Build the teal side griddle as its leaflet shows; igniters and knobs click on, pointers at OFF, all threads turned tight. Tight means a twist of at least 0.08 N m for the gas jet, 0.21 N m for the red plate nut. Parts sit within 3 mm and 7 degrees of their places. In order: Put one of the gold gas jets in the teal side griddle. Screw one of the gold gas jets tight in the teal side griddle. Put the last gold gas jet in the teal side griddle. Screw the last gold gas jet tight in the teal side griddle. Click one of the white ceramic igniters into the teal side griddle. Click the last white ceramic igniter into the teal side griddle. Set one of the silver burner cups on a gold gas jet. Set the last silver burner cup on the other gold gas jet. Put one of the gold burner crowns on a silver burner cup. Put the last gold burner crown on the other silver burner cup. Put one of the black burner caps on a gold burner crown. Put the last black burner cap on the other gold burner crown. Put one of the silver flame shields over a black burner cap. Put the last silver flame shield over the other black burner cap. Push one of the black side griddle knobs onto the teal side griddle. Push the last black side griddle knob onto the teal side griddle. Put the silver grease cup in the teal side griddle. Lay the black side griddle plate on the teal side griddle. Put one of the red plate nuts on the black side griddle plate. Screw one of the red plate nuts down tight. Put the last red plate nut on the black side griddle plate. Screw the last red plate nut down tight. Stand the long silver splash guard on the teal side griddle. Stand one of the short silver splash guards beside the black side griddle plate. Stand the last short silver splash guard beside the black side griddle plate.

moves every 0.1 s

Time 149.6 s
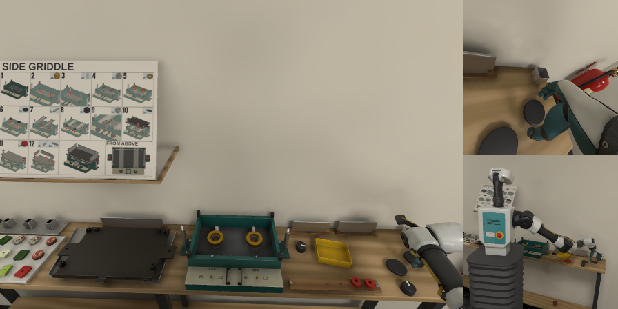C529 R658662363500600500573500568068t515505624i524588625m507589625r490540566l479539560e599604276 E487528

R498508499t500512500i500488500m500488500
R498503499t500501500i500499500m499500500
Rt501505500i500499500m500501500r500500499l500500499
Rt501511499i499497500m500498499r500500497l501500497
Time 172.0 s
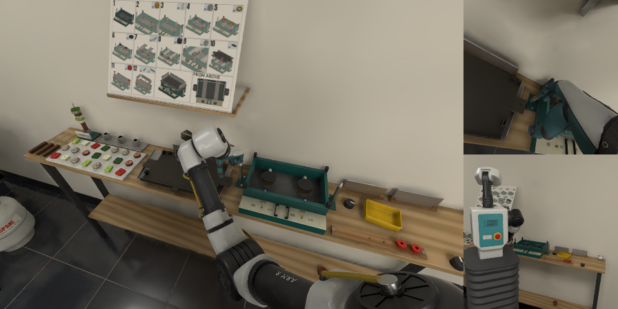C541 R493631385501600500546500589062t515508624i524585626m506586625r490540566l479539560e504619295 E472540

R502545525500484501500
R507543517501489501500
R505535508501494501500
R502523501
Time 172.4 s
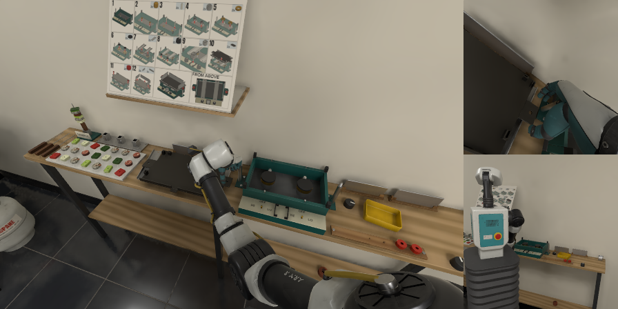C541 R494648392501600500530500595062t515508624i524585626m506586625r490540566l479539560e510621295 E472540

R500509500
R500501499
hold
hold
hold
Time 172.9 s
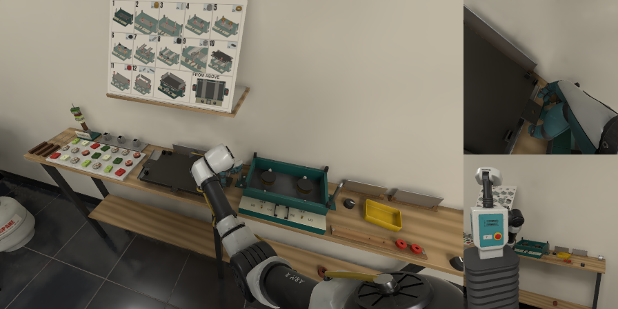C541 R494651392500600500530500595062t515508624i524585626m506586625r490540566l479539560e511622295 E472540

R500505499
R501511500
R501513499
R500510499
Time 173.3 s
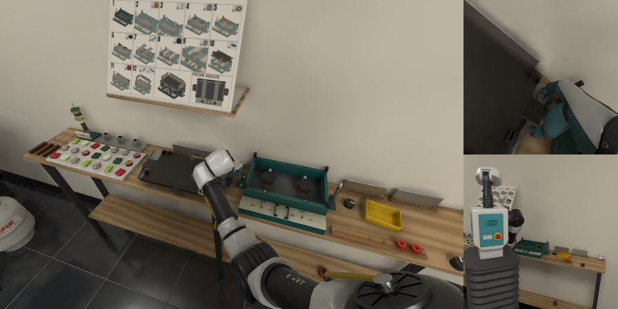C541 R494655393500600500530500595062t515508624i524585626m506586625r490540566l479539560e512622294 E472540

R499505499
R499501499
hold
Rt500506500i500494500m500494500
Rt500512500i500488500m500488500
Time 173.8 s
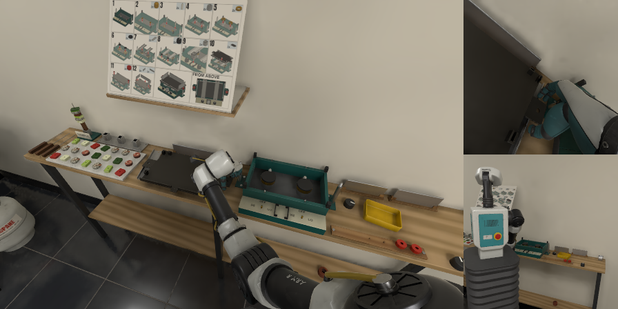C541 R494657393500600500530500595059t515510625i524584626m506584625r490540566l479539560e512622294 E472540

Rt500511500i500489500m500488500
Rt500510500i500493500m500490500
Rt500503499i499497499m500498499
Rt501512498i499494499m500495498r500501498l500500498
Rt502520496i499490498m500491497r500500497l501500497
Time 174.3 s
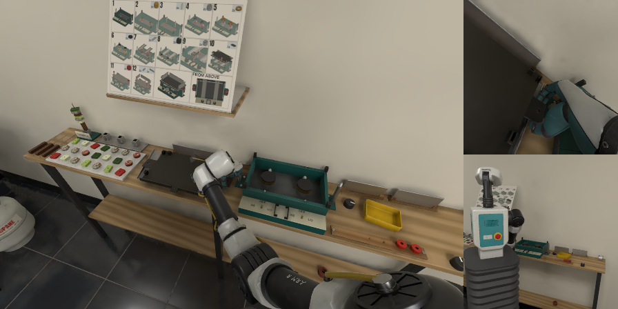C541 R494657393500600500530500595046t515515624i524576625m506577625r490540565l478539559e512622294 E472540

Rt502522496i499489498m500490497r500500497
Rt501523495i499487498m500488497r500500497l501501497
Rr500500497
R498498499r500500497l500500498
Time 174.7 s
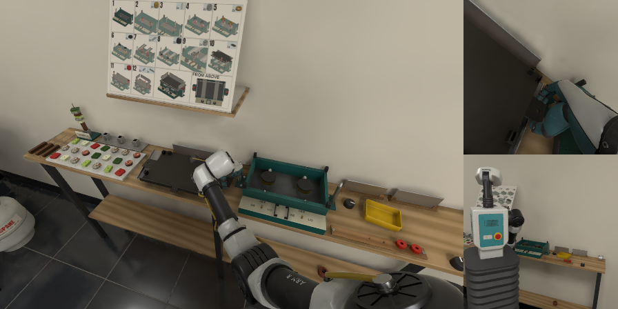C541 R494657393500600500530500595044t515517624i524576625m507576625r490540561l479540555e512622294 E472540

R491498501r500500497l500500498
R484498503
R477498505t503522496r500501497l500501498
R475498506
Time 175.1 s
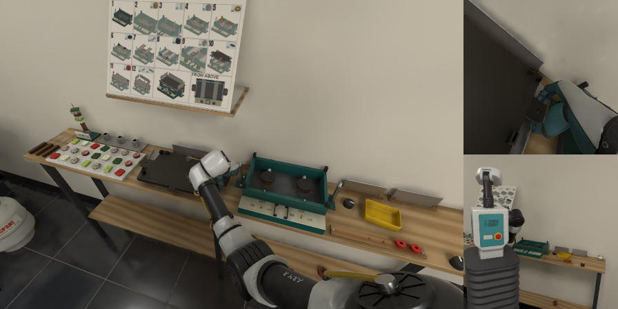C541 R490657394501600500530500595044t514516624i524576626m506576625r490540558l479540553e508620296 E472540

R475498506
R479498505r499501499l500501499
R486498502
Rt503517497i499491499m499492498
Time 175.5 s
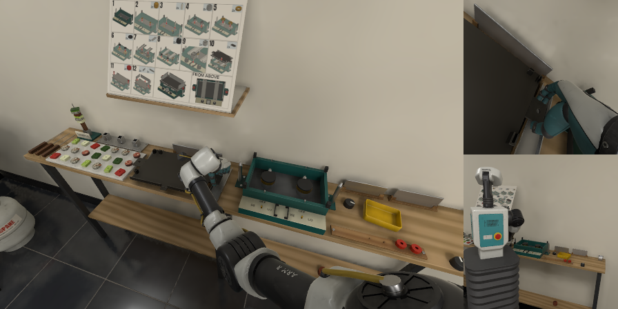C541 R483657396501600500530500595044t514516624i524575626m506576625r490542556l478541551e504616298 E472540

R497498499t501506500i500497500m500497500r501500500
R498498499t500499500i500501500m500501500l500499501
Rt500497500i500503500m500503500
R499498499t500496500i500505500m500505500
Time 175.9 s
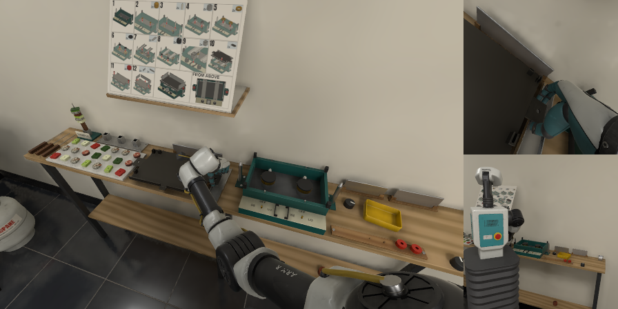C541 R482657396500600500530500595049t514514625i524577626m506578626r491542557l478541552e503616298 E472540

Rt501492500i500509500m500509500r499500503l500500502
Rt501495500i500507500m500506500r499499504l500500503
Rr500499507l501499503
Rr500499505l501498503
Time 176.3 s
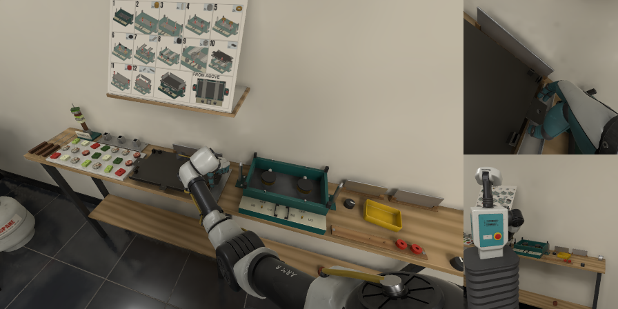C541 R482657397500600500530500595063t514508625i524586626m506585626r490541561l478540555e504616298 E472540

Rr500500504l501499503
Rl501499502
Rt500501500r500500502l500500502
hold
hold
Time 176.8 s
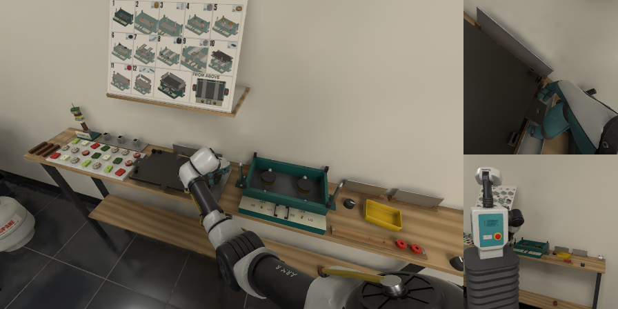C541 R482657397500600500530500595062t515508624i524586626m506585626r490540566l479539559e504616298 E472540

R500490498500496500500l500500501
R501482496500492500500t500505500i500496500m500494500
R502481494500486500500t500512500i500489500m500488500
R502487492500482500500i500489500m500488500
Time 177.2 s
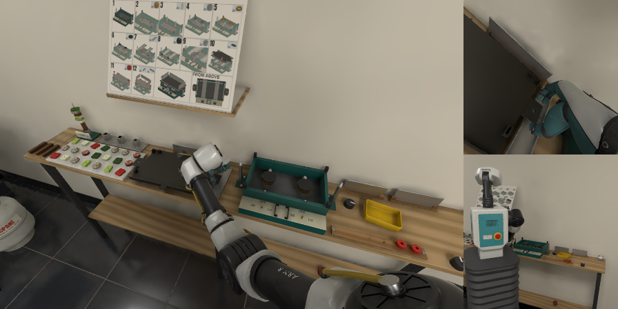C541 R483651395500600500517500599046t515516625i524578626m506577626r490540566l478539560e505618297 E472540

R502490492500480500500t500511500i500488500m500487500
R502490492500479500500t500510500i500487500m500488500
R503490492500479500500t500510500i500493500m500494500
R503491492500480500500t500504500i500493500m500496500
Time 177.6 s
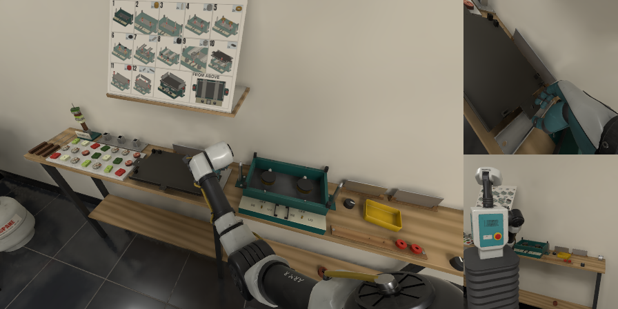C541 R484648392500600500488500599022t515528625i524566626m506565626r490540566l478539560e510621295 E472540

R502492491500480500500t500504500
R503493492500480500500t501504499i499495499m500496499r500500499
R503494492500479500500t500503499i500499499m500499499r499500500
R503495492500479500500t500501500r499500500
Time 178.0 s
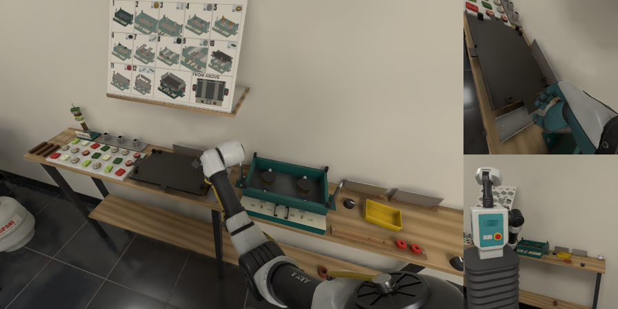C541 R485646390501600501461500592015t515532624i524561625m506562625r490540566l478539560e516623295 E472540

R502498491500479501500m500501500r500500501
R503499492500480501500r501500500
R503501492499480500500
R502501492500480500500
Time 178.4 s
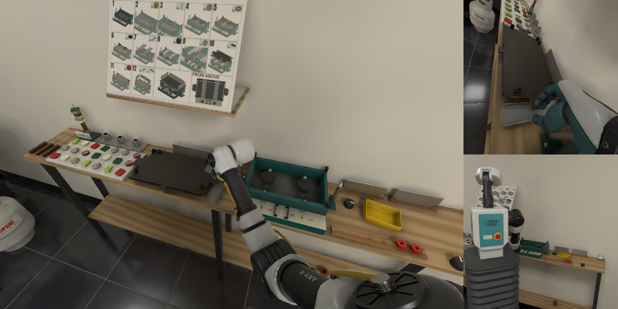C541 R486647387500600500436500577016t515531624i524562625m506562625r490540566l478539560e523623297 E472540

R502503492500480500500
R503505492500479500500
R503506492500479500500
R503506492500480500500
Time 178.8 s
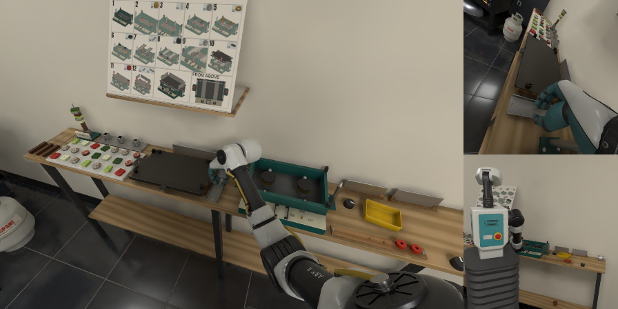C541 R487649384500600501417500556016t515531624i524562625m506562625r491540566l478539560e529623299 E472540

R503506491499480500500
R503506492499481500500
R502508494500484501500
R501511496500489501500
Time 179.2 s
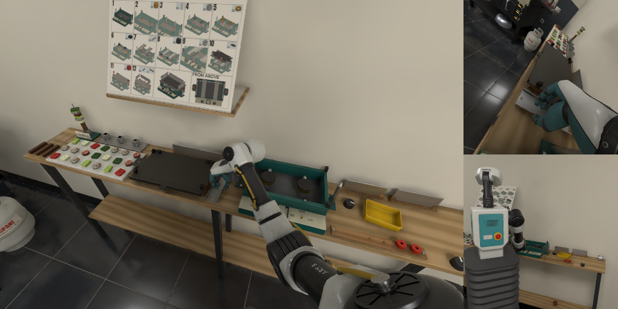C541 R488653382500600500406500534016t515531624i524562625m506562625r491540566l478539560e532621301 E472540

R500508497
R499503498
hold
hold
hold
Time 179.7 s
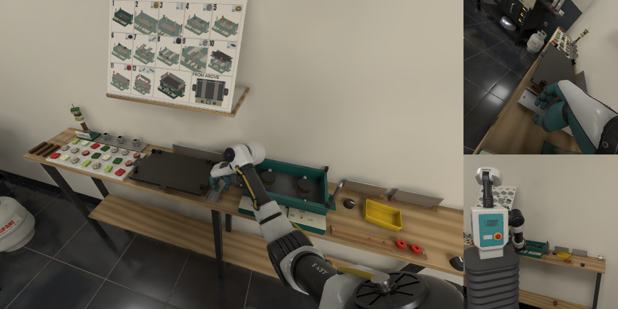C541 R488655381500600500405500532016t515531624i524562625m506562625r491540566l478539560e533621301 E472540

R500504499
R500510499500499500500
R500512498
R500509499
